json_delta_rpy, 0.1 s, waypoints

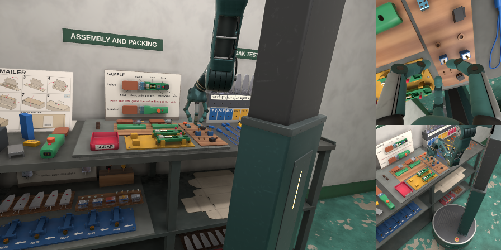R 390 -246 92, -1 -2 -100, -97 -25 2, 40, tips 0 -28 152, 24 14 152, -24 14 152. Base. Camera -313 537 357, 67 -70 -27, -70 -71 8

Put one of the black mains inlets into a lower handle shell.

{"arm": {"position": {"x": 35.0, "y": -105.4, "z": -19.1}, "rotation": {"roll": 0.7, "pitch": -0.5, "yaw": -9.7}, "thumb": {"thumb_x": 0.0, "thumb_y": 0.2, "thumb_z": -0.1}, "index": {"index_x": 0.2, "index_y": 0.7, "index_z": 0.2}, "middle": {"middle_x": -0.2, "middle_y": 0.7, "middle_z": 0.2}}}
